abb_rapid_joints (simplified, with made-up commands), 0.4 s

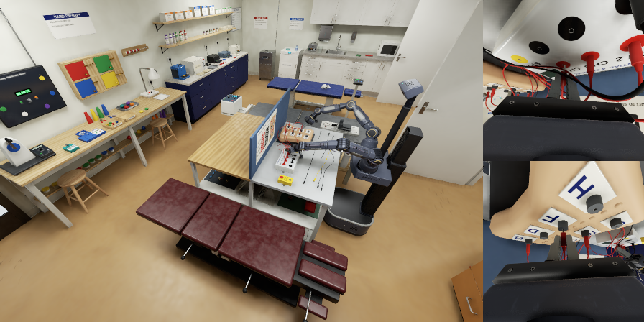R joints 20 53 19 60 6 41 -66, 716 -222 124, 49 50 -72, -71 70 0, 11. L joints 20 57 19 57 2 37 -61, 739 228 97, 53 -44 -72, 64 77 0, 10. Torso joints 523. Base. Camera 474 1802 1270, 34 -69 -64, -90 -43 -2
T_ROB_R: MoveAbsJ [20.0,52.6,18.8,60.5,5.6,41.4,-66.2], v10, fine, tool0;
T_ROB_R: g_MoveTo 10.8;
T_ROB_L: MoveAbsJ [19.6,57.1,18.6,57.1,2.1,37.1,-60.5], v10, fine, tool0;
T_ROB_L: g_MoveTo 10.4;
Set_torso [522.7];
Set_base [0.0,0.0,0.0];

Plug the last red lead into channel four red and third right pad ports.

T_ROB_R: MoveAbsJ [19.9,52.8,18.5,60.4,5.4,41.4,-66.1], v10, fine, tool0;
T_ROB_R: g_MoveTo 0.0;
T_ROB_L: MoveAbsJ [17.9,54.1,17.9,55.8,1.9,40.6,-58.1], v100, fine, tool0;
T_ROB_L: g_MoveTo 0.0;
Set_base [-0.1,0.0,0.0];
